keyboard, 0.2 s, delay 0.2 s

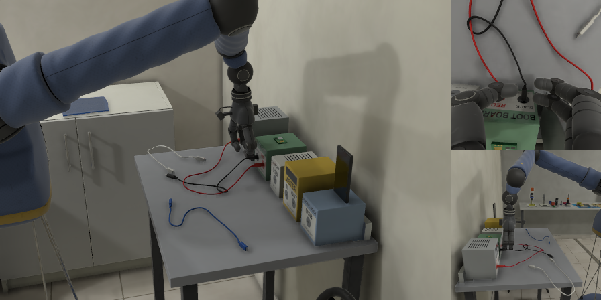R 59 711 1572, 6 100 1, -30 1 96, 25, tips 0 -25 158, 15 23 160, -15 23 160. Camera 778, 0 41 91, 100 0 0

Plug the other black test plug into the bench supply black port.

> a25 r2 s7 i1 q12 l2
